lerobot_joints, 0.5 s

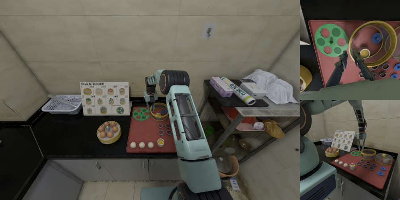R joints -5 60 9 65 -11 55 1, 654 111 91, 0 -1 -100, 25 -97 1, 22. Torso joints 385. Base. Camera 4 133 764, 75 -2 -66, -2 -100 0
{"j1.pos": -5.3, "j2.pos": 60.4, "j3.pos": 9.5, "j4.pos": 65.1, "j5.pos": -10.5, "j6.pos": 55.5, "j7.pos": 1.4, "grip.pos": 16, "t1.pos": 384.6, "forward.pos": 0.0, "left.pos": 0.0, "turn_left.pos": 0.0}

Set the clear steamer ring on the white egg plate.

{"j1.pos": -5.3, "j2.pos": 61.1, "j3.pos": 9.4, "j4.pos": 65.2, "j5.pos": -10.6, "j6.pos": 54.7, "j7.pos": 1.5, "grip.pos": 16, "t1.pos": 384.6, "forward.pos": 0.0, "left.pos": -0.1, "turn_left.pos": 0.0}
